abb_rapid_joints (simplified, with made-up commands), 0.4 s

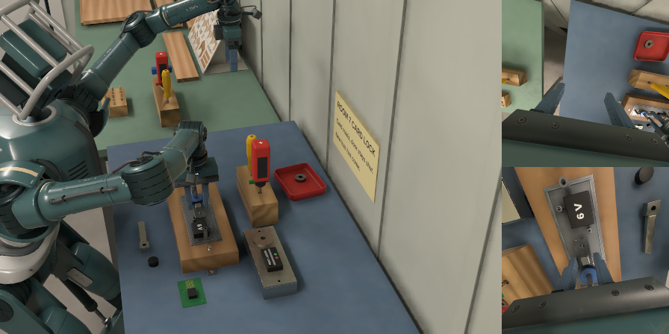R joints 108 9 -104 99 -73 76 -21, 389 33 919, 0 0 -100, -96 -28 0, 30. L joints 131 60 -107 73 -76 114 -153, 452 450 1122, 0 -1 -100, 25 -97 1, 74. Torso joints 323. Base. Camera 622 -1318 1932, -6 83 -55, 100 5 -2
T_ROB_R: MoveAbsJ [108.4,9.0,-104.3,98.5,-73.4,76.5,-21.2], v10, fine, tool0;
T_ROB_R: g_MoveTo 30.0;
T_ROB_L: MoveAbsJ [131.2,60.4,-107.4,72.6,-75.9,113.8,-153.3], v10, fine, tool0;
T_ROB_L: g_MoveTo 74.2;
Set_torso [322.7];
Set_base [0.0,0.0,0.0];

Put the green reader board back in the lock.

T_ROB_R: MoveAbsJ [112.1,15.7,-102.0,102.4,-70.4,79.9,-23.8], v150, fine, tool0;
T_ROB_R: g_MoveTo 34.0;
T_ROB_L: MoveAbsJ [131.2,60.5,-107.5,72.8,-75.9,113.8,-153.2], v10, fine, tool0;
Set_base [-0.1,-0.1,0.0];
